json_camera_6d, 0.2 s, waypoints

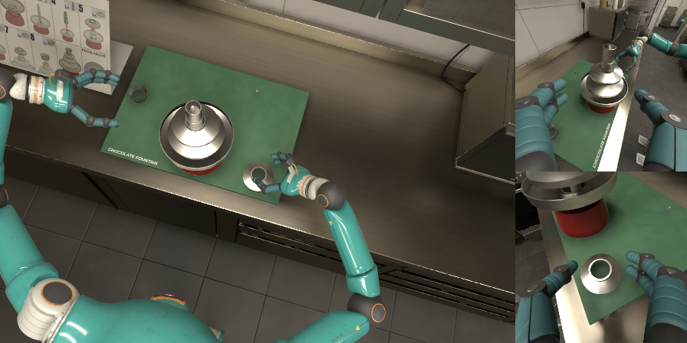R 26 -4 1216, -67 -27 70, 64 -69 35, 69, tips 0 -43 146, 12 43 147, -12 43 147. L -346 -168 1020, 88 7 47, 11 93 -34, 99, tips 0 58 146, 12 -57 147, -12 -57 147. Base. Camera 2090, 8 -33 -94
{"right": {"position": [0.026, -0.004, 1.216], "rotation": [-0.387, -0.674, -0.629, 0.638, -0.688, 0.345], "gripper": 0.069, "thumb": [0.000, -0.043, 0.146], "index": [0.012, 0.043, 0.147], "middle": [-0.012, 0.043, 0.147]}, "left": {"position": [-0.346, -0.168, 1.020], "rotation": [0.467, -0.348, -0.813, 0.108, 0.935, -0.339], "gripper": 0.099, "thumb": [0.000, 0.058, 0.146], "index": [0.012, -0.057, 0.147], "middle": [-0.012, -0.057, 0.147]}, "base": [0.000, 0.000, 0.000]}

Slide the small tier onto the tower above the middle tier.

{"right": {"position": [0.025, -0.002, 1.231], "rotation": [-0.400, -0.685, -0.609, 0.644, -0.683, 0.345], "gripper": 0.083, "thumb": [0.000, -0.050, 0.146], "index": [0.012, 0.049, 0.147], "middle": [-0.012, 0.049, 0.147]}, "left": {"position": [-0.381, -0.172, 1.008], "rotation": [0.438, -0.323, -0.839, 0.069, 0.943, -0.327], "gripper": 0.099, "thumb": [0.000, 0.058, 0.146], "index": [0.012, -0.058, 0.147], "middle": [-0.012, -0.057, 0.147]}, "base": [0.000, 0.000, 0.000]}
